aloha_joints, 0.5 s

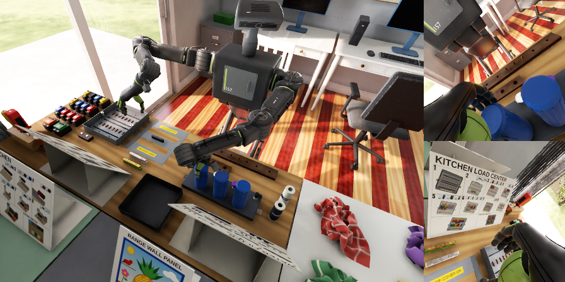R joints 111 72 -99 122 -116 101 -84, 431 -375 270, -1 -1 -100, 64 -77 0, 58, tips 15 11 124, 21 83 125, 4 84 125, -12 84 122, -27 86 109. L joints 87 -4 -94 36 118 -113 -134, 489 16 163, -1 -1 -100, 100 4 -1, 66, tips 15 -6 124, 21 -87 125, 4 -87 125, -13 -88 121, -27 -86 110. Torso joints 359. Base. Camera 965 262 891, -63 -28 -72, -45 89 5
[1.524, -0.062, -1.643, 0.627, 2.060, -1.964, -2.344, 0.69, 0.015, -0.006, 0.124, 0.021, -0.087, 0.125, 0.004, -0.087, 0.125, -0.013, -0.088, 0.121, -0.027, -0.086, 0.110, 1.932, 1.248, -1.733, 2.135, -2.028, 1.770, -1.474, 0.60, 0.015, 0.011, 0.124, 0.021, 0.083, 0.125, 0.004, 0.084, 0.125, -0.012, 0.084, 0.122, -0.027, 0.086, 0.109, 0.359, 0.000, 0.000, 0.000]

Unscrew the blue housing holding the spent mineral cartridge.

[1.525, -0.066, -1.645, 0.624, 2.058, -1.965, -2.344, 0.58, 0.015, -0.012, 0.124, 0.021, -0.082, 0.125, 0.004, -0.082, 0.125, -0.013, -0.083, 0.121, -0.028, -0.086, 0.109, 1.931, 1.250, -1.734, 2.135, -2.028, 1.769, -1.476, 0.61, 0.015, 0.010, 0.124, 0.021, 0.084, 0.126, 0.004, 0.084, 0.125, -0.012, 0.084, 0.122, -0.027, 0.086, 0.109, 0.359, 0.000, 0.000, 0.000]
